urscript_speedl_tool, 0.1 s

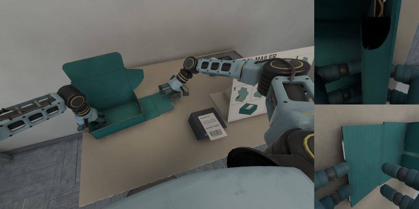R 40 538 425, -56 80 -24, -73 -61 -32, 39, tips 19 -28 113, 19 27 112, -19 27 112, -19 -28 112. L -306 561 272, -3 100 -2, -92 -4 -40, 3, tips 19 10 107, 19 -9 107, -19 -9 107, -19 10 107. Base. Head -20 54. Camera 566, 0 81 58, 100 0 0

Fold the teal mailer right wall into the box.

speedl(in_tool([0.002, 0.104, -0.049, 0.00, 0.00, 0.00]), a=5) # right
rq_move(167) # right
set_thumb([0.000, 0.000, 0.000]) # right
set_index([0.000, 0.000, 0.000]) # right
set_middle([0.000, 0.000, 0.000]) # right
set_ring([0.000, 0.000, 0.000]) # right
speedl(in_tool([0.002, 0.005, 0.000, 0.00, 0.00, 0.00]), a=5) # left
rq_move(255) # left
set_thumb([0.000, 0.000, 0.000]) # left
set_index([0.000, 0.000, 0.000]) # left
set_middle([0.000, 0.000, 0.000]) # left
set_ring([0.000, 0.000, 0.000]) # left
set_base([0.000, 0.000, 0.00])
set_head([0.00, 0.00])
